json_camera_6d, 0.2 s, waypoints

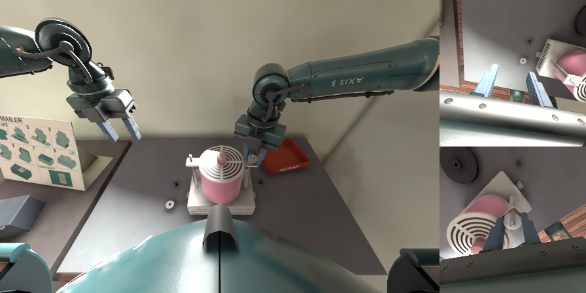R 95 33 420, 1 70 72, 88 33 -34, 29. L -255 -28 393, 0 69 72, 100 0 -1, 51. Base. Head 0 46. Camera 558, 0 -70 -72
{"right": {"position": [0.095, 0.033, 0.420], "rotation": [0.475, -0.634, 0.610, 0.880, 0.334, -0.338], "gripper": 0.029}, "left": {"position": [-0.255, -0.028, 0.393], "rotation": [0.003, -0.719, 0.695, 1.000, -0.001, -0.005], "gripper": 0.051}, "base": [0.000, 0.000, 0.000], "head": [0.000, 0.801]}

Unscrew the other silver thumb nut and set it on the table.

{"right": {"position": [0.095, 0.031, 0.420], "rotation": [-0.021, -0.716, 0.698, 1.000, -0.020, 0.009], "gripper": 0.001}, "left": {"position": [-0.255, -0.028, 0.394], "rotation": [0.003, -0.719, 0.695, 1.000, -0.001, -0.005], "gripper": 0.051}, "base": [0.000, 0.000, 0.000], "head": [0.000, 0.801]}
